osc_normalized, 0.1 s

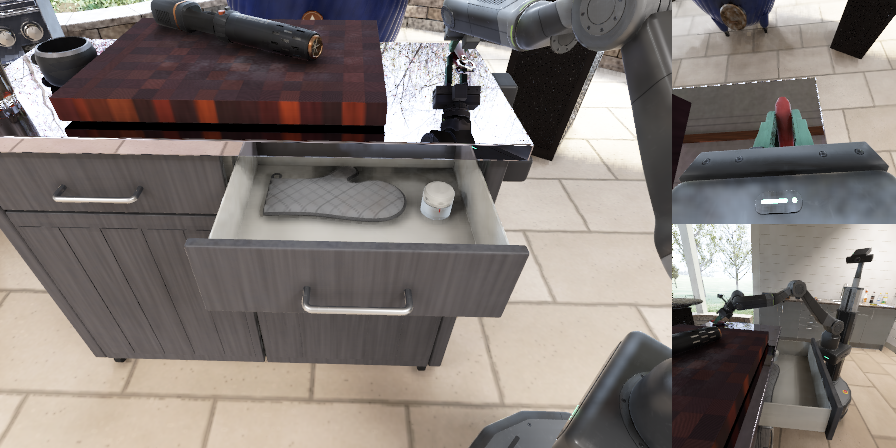R 787 -454 918, 50 -49 -71, -70 -71 0, 22. Camera 220 502 1298, 54 -51 -68, -69 -73 0

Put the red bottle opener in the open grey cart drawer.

[-0.016, 0.025, 0.053, -0.003, -0.014, -0.021, 0.98]
